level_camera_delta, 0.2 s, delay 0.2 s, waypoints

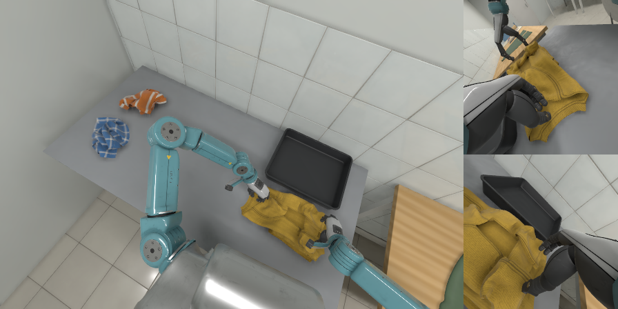R 402 822 124, 1 100 0, 49 0 87, 75, tips 15 2 125, 21 92 125, 4 92 125. L 168 874 270, 0 100 0, -89 0 45, 13, tips 15 -33 124, 21 -60 125, 4 -61 126. Base. Camera 1692, 6 88 47, 100 -7 0

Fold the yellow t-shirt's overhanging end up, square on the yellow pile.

R501508500500500500499t500500500i500500500m500500500 L501506500500500500499t500500500i500500500m500500500 B500500500
